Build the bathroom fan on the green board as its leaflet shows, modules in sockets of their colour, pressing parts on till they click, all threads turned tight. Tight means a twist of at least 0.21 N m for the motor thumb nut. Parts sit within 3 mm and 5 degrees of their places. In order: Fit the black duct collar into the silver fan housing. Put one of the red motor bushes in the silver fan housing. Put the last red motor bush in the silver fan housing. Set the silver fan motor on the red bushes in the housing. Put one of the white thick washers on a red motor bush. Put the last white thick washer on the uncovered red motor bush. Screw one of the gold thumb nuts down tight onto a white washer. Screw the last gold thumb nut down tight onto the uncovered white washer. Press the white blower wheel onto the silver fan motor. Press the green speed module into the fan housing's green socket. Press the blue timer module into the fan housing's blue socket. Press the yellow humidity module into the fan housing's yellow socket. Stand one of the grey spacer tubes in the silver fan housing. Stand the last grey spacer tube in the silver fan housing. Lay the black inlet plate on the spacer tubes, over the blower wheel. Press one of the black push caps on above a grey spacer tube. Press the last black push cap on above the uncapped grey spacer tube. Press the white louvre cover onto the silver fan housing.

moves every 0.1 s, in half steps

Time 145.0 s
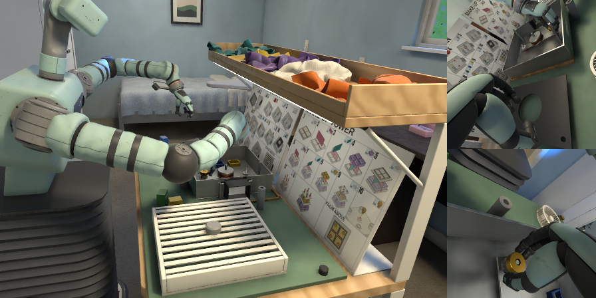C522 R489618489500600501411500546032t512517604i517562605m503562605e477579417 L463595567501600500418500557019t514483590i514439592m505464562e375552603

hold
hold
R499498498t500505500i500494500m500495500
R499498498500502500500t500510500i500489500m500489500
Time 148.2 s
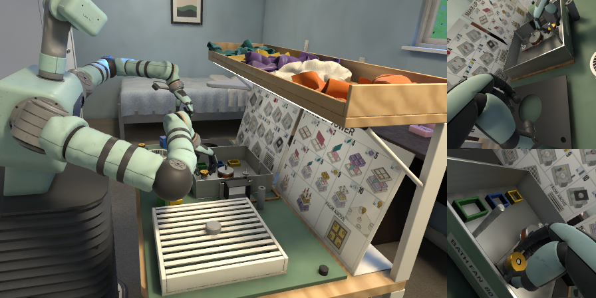C522 R489619489499600499584501554028t513519604i518559605m503560605e474583403 L464595566501600500418500557019t514483590i514439592m505464562e375552603

R499496498502392499500m500502500
R501498497503394501500i500502500
R503498496501394502500
R503496496501394502500e503502514
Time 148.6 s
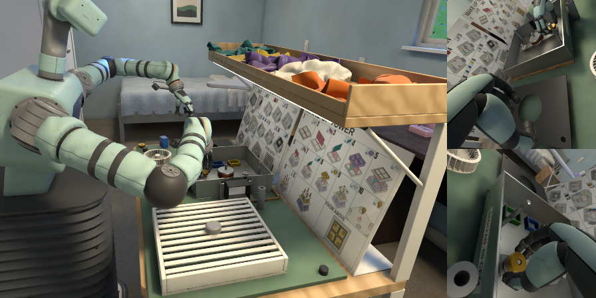C522 R489619489501600498519502598032t513517604i518562605m503561605e473581395 L463595566501600500417500556019t514483590i514439592m505464562e375552603

R501496497502394504500t499499500m500501500
R499496498502394504500
R500496500501394502500
R500496500501392502500i499500500
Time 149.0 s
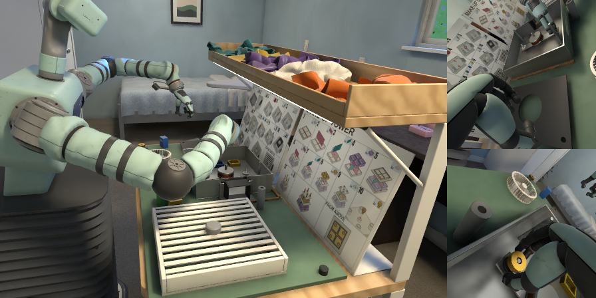C522 R489619489500600499443501582033t513517604i518562605m503562605e475581406 L464595566501600500417500557019t514483590i514439592m505464562e375552603

R498494501501400502500
R498494501500438500500
R497496499499478498500m500500501
hold
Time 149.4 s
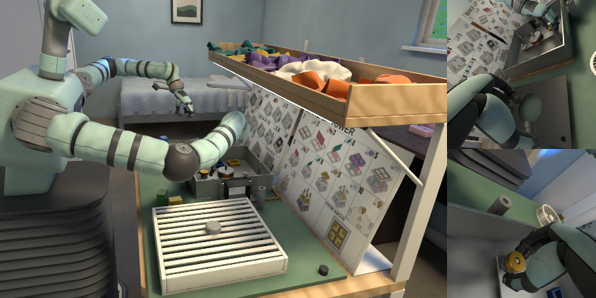C522 R490618489500600500411500546033t512516604i517562605m503562605e477578417 L464595567501600500418500557019t514483590i514439592m505464562e375552603

R498496496500500500500
Rt500502501i500499501m500497500
R498498496t500508501i500493501m500492500
R498498496500502500500t500511500i500489500m500489500
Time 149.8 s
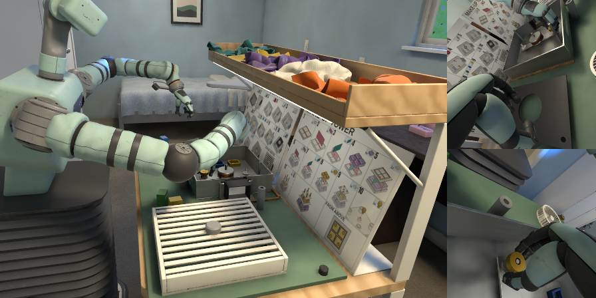C522 R489618489500600500411500546029t512519605i517560606m503559606e477578417 L464595567501600500417500557019t514483590i514439592m505464562e375552603

R498498496500508500500t500505499i500496499m500497499
R498496496500516500500t501507497i500495498m501498498
R498498496500538500500t502512496i500493497m501497498
R498498496500564500500i500492498
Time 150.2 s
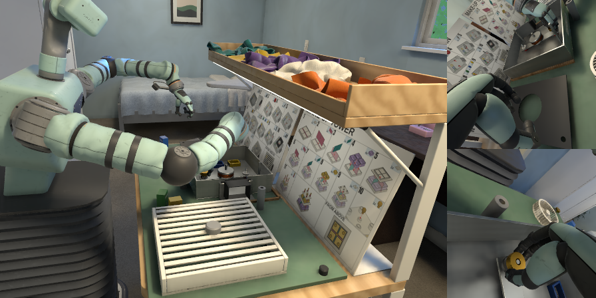C522 R489619489500600500420500559021t512523604i518557605m504556605e476579413 L464595567501600500418500557019t514483590i514439592m505464562e375552603

R498496496500588500500t502512497m500496499
R498496496500604500500i499492498
R496496497502610499500e486508430
R496498497502612499500
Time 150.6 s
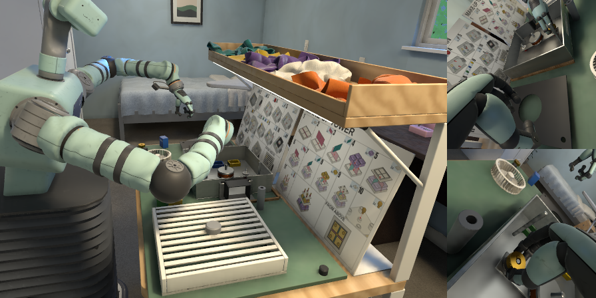C522 R489619489500600499480501598020t512524604i518557605m503556605e474581398 L463595566501600500417500557019t514483590i514439592m505464562e375552603

R496498497502610499500
R496496497502610499500e498502496
R497496499502612499500
R497496499502612499500
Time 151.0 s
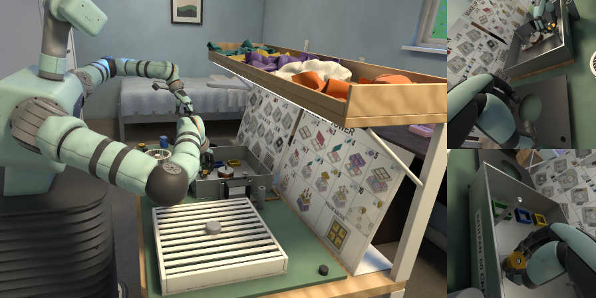C522 R489619489499600499551501586020t512524604i518557605m503556605e474581396 L463595567501600500417500556019t514483590i514439592m505464562e375552603

R497496499501612497500
R498496501499612498500
R500496500499612498500
R500496500498604496500
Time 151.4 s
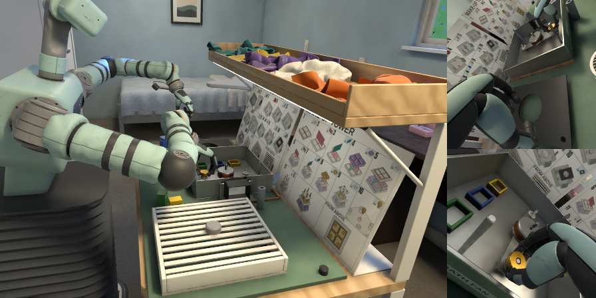C522 R489619489498600501600501508020t512524604i518557605m503555605e477579413 L463595567501600500418500557019t514483590i514439592m505464562e375552603

R500496500498564496500
R502494499499522498500
Rt504512497
hold
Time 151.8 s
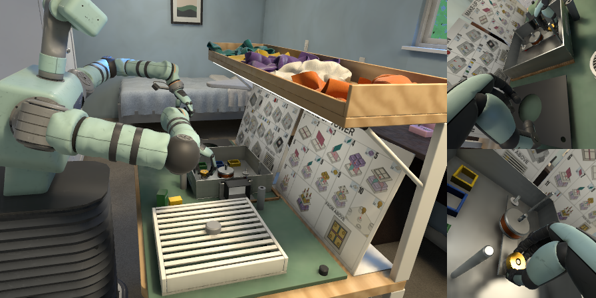C522 R489619489500600501598500480020t512523604i518556605m503555605e478574420 L463595566501600500418500557019t514483590i514439592m505464562e376552603

R499496498t503509498i500494499m500497499
R499496498499496498500t500503500i500498500m500499500
R499494498499482498500t499500500i500501500m500501500
R499496498500448500500t499499500i500501500m500502500
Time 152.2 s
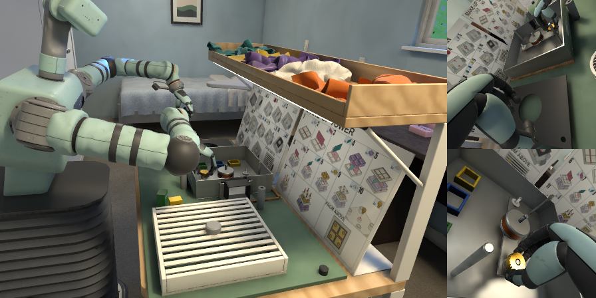C522 R489619490500600500599500486022t512522605i518557605m503555605e478575419 L463595567501600500417500557019t514483590i514439592m505464562e375552603

R496498497499414503500t499499500i500502500m500503500
R497496495500398500500t500498500i500502500m500503500
R499496494502392499500t500495500i500505500m500505500
R498498496502392499500i500504500
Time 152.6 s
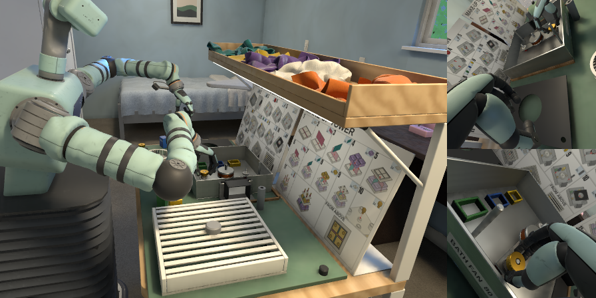C522 R489618489499600499584501554028t512519605i518560605m503560605e474583402 L463595566501600500418500557019t514483590i514439592m505464562e375552603

R499498498502394499500t501497500i500502500
R501498497503394501500
R501496497501394502500
R503496496501394502500
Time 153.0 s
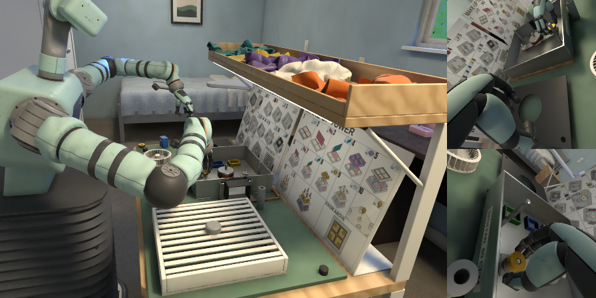C522 R489619489501600498519501598033t512517605i518563605m503563605e473581395 L463595566501600500417500556019t514483590i514439592m505464562e375552603

R501496497502394504500
R499496498502394504500
R498496501501392502500
R498496501501392502500
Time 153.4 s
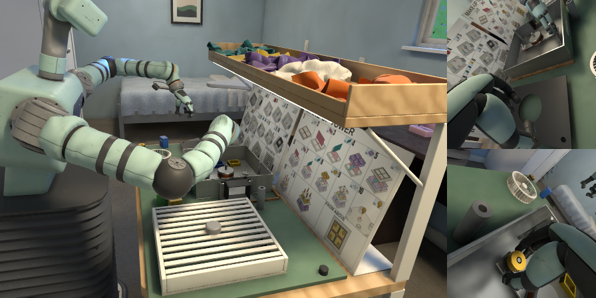C522 R490619489501600500451501587033t512517605i518563605m503563605e476581405 L464595566501600500417500557019t514483590i514439592m505464562e375552603

R497494499501400502500
R497494499500438500500
hold
R496496497498496501500
